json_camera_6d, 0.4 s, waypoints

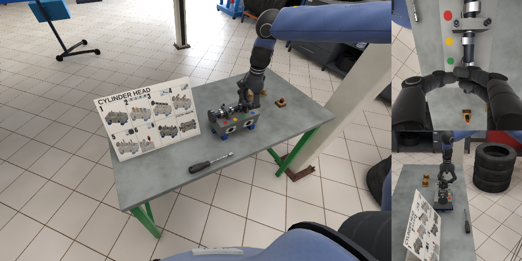R 251 -123 854, 0 65 76, -34 -71 62, 0, tips 0 -10 158, 15 2 156, -15 15 161. Base. Head -12 49. Camera 1541, 0 -65 -76
{"arm": {"position": [0.251, -0.123, 0.854], "rotation": [-0.941, 0.258, -0.219, -0.339, -0.711, 0.616], "gripper": 0.000, "thumb": [0.000, -0.010, 0.158], "index": [0.015, 0.002, 0.156], "middle": [-0.015, 0.015, 0.161]}, "base": [0.000, 0.000, 0.000], "head": [-0.209, 0.855]}

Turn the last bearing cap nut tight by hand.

{"arm": {"position": [0.252, -0.125, 0.857], "rotation": [-0.992, 0.097, -0.078, -0.125, -0.748, 0.652], "gripper": 0.003, "thumb": [0.000, -0.014, 0.159], "index": [0.015, 0.007, 0.157], "middle": [-0.015, 0.019, 0.161]}, "base": [0.000, 0.000, 0.000], "head": [-0.208, 0.855]}
